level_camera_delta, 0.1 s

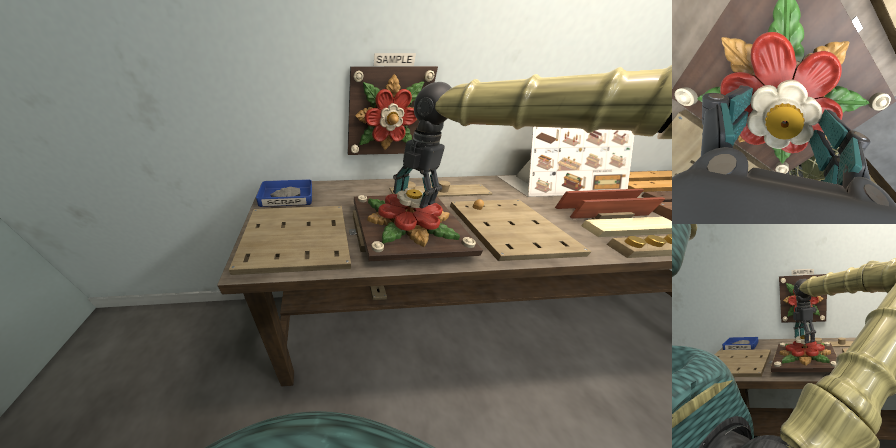R 222 319 563, 1 100 0, 55 0 -83, 85. Camera 405, 0 60 80, 100 0 0

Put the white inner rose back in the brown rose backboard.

R500505500500500500482
